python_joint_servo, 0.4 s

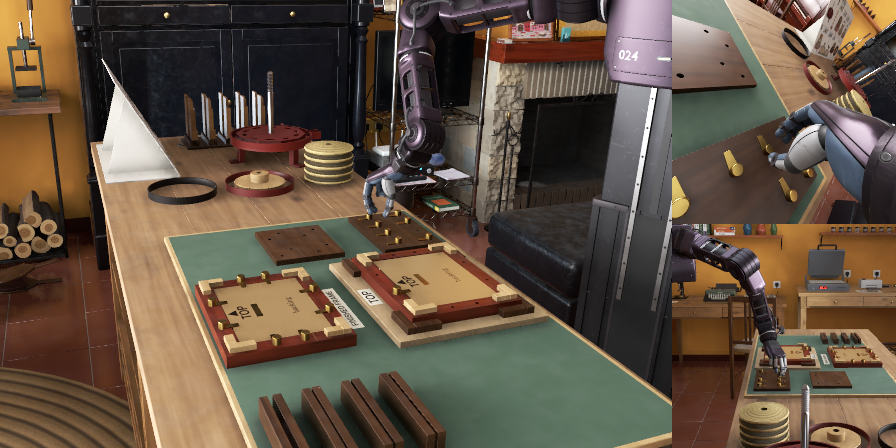R joints 67 71 -126 105 33 -70 154, 307 -439 59, 0 0 -100, 5 -100 0, 22, tips 13 22 104, 20 57 106, 5 57 105, -8 34 55, -18 33 50. Torso joints 852. Base. Camera 1423 482 568, -68 -64 -35, -69 72 2
arm.servo_j([1.169, 1.241, -2.191, 1.828, 0.577, -1.229, 2.688])
arm.gripper.move(0.022)
arm.move_thumb(0.013, 0.022, 0.104)
arm.move_index(0.020, 0.057, 0.106)
arm.move_middle(0.005, 0.057, 0.105)
arm.move_ring(-0.008, 0.034, 0.055)
arm.move_little(-0.018, 0.033, 0.050)
torso.move(0.852)
base.move(0.000, 0.000, 0.000)

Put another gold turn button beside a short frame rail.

arm.servo_j([1.137, 1.212, -2.189, 1.786, 0.570, -1.202, 2.707])
arm.move_thumb(0.013, 0.021, 0.104)
arm.move_little(-0.017, 0.033, 0.050)
